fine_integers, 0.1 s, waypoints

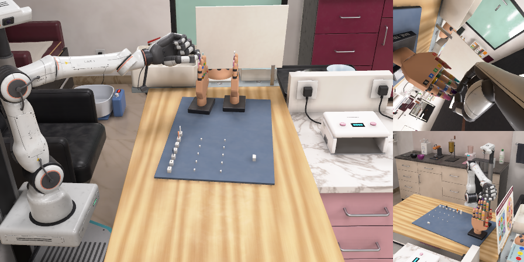R 602 363 239, 99 -16 4, 16 99 4, 0, tips 25 55 155, 26 78 157, 9 63 92, -14 60 82, -31 58 74. Base. Camera 724 -1218 823, -8 86 -50, 100 8 -2
60213,36261,23868,1512,15228,-949,0,2451,5452,15517,2638,7757,15682,925,6271,9192,-1426,6022,8178,-3053,5843,7443,0,0,0

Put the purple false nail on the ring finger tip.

60257,36219,23666,1571,15182,-1018,45,2469,5807,15380,2671,7435,15478,915,6191,9333,-1446,6059,8159,-3000,5817,7570,-33,10,0
